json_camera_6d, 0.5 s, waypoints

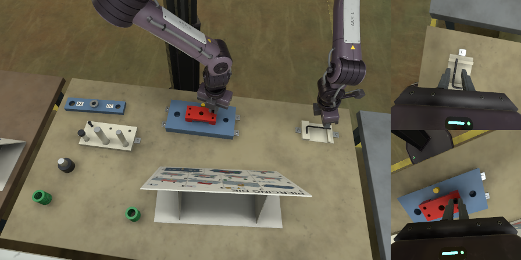R 68 -75 965, 3 42 91, 92 34 -18, 10. L 478 -32 955, 34 45 82, -6 89 -46, 26. Base. Camera 902, -1 -47 -89
{"right": {"position": [0.068, -0.075, 0.965], "rotation": [0.385, -0.842, 0.379, 0.923, 0.339, -0.184], "gripper": 0.010}, "left": {"position": [0.478, -0.032, 0.955], "rotation": [0.937, -0.113, -0.329, -0.055, 0.885, -0.462], "gripper": 0.026}, "base": [0.000, 0.000, 0.000]}

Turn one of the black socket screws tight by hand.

{"right": {"position": [0.069, -0.077, 0.969], "rotation": [0.259, -0.857, 0.446, 0.966, 0.227, -0.125], "gripper": 0.000}, "left": {"position": [0.478, -0.032, 0.954], "rotation": [0.937, -0.114, -0.331, -0.055, 0.886, -0.461], "gripper": 0.026}, "base": [0.000, 0.000, 0.000]}
